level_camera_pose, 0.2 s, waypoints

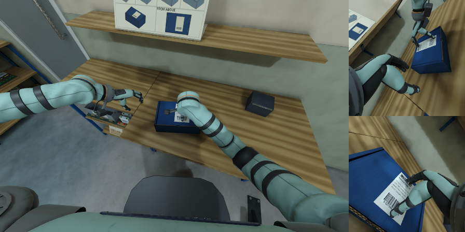R 40 484 355, 0 100 0, 5 0 100, 81, tips 13 -9 104, 17 86 105, 4 89 105. L -184 413 342, 14 98 11, -79 18 -59, 53, tips 13 -6 105, 18 -72 106, 4 -72 105. Base. Head 3 49. Camera 1363, 0 83 56, 100 1 0
R510621339500600500505500600081t500500500i500500500m500500500 L454603335514598511421518441053t500500500i500500500m500500500 B500500500 E500500

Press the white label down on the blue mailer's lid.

R513612338500600501498499600081i501501499m500497501
